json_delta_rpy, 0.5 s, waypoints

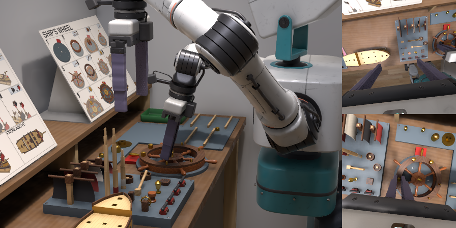R 389 -9 58, 24 0 -97, -1 -100 0, 14. L 380 290 289, 0 0 -100, 0 -100 0, 128. Base. Camera 0 1392 584, 25 -93 -27, -97 -26 -1

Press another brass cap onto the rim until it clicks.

{"right": {"position": {"x": 0.0, "y": 0.1, "z": -4.3}, "rotation": {"roll": 0.1, "pitch": 0.0, "yaw": 0.0}, "grip": 0.00}, "left": {"position": {"x": 0.2, "y": -0.1, "z": -0.1}}}
